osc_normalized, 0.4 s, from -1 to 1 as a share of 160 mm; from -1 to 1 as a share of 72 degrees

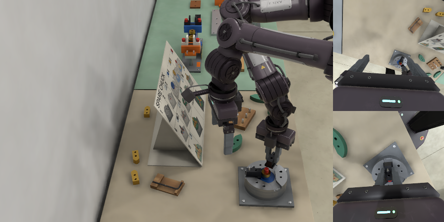R 293 -73 102, 0 0 -100, -71 71 -1, 18. L 506 81 367, 0 0 -100, 0 -100 0, 110. Base. Camera 757 979 1161, -10 -79 -61, -98 16 -5

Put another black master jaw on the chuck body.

[-0.004, -0.005, -0.033, 0.007, 0.004, 0.000, 1.00, 0.000, 0.000, 0.000, 0.000, 0.000, 0.000, -1.00, 0.000, 0.000, 0.000]
